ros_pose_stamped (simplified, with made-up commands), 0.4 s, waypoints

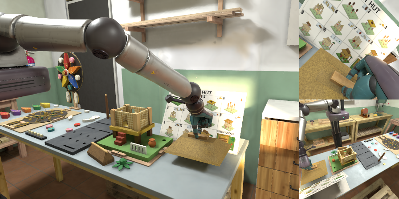R 549 -440 101, 3 -1 -100, 100 -2 3, 8, tips 15 30 124, 16 61 125, 7 45 63, -10 42 56, -22 41 51. Base. Camera -244 -718 455, 82 53 -23, 54 -84 -4
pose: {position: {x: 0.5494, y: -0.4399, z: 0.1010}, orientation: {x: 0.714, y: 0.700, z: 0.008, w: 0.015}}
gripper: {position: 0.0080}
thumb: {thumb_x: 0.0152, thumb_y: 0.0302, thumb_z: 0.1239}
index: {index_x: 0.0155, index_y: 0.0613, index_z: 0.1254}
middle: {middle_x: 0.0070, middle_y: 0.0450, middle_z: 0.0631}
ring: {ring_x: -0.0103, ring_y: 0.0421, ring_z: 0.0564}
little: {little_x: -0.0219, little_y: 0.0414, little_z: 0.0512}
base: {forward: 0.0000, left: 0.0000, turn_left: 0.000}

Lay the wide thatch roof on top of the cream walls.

pose: {position: {x: 0.5519, y: -0.3865, z: 0.2067}, orientation: {x: 0.714, y: 0.700, z: 0.008, w: 0.015}}
gripper: {position: 0.0000}
thumb: {thumb_x: 0.0191, thumb_y: 0.0643, thumb_z: 0.1081}
index: {index_x: 0.0226, index_y: 0.0258, index_z: 0.1063}
middle: {middle_x: 0.0069, middle_y: 0.0451, middle_z: 0.0632}
ring: {ring_x: -0.0103, ring_y: 0.0426, ring_z: 0.0559}
little: {little_x: -0.0216, little_y: 0.0418, little_z: 0.0507}
base: {forward: -0.0001, left: 0.0000, turn_left: 0.000}
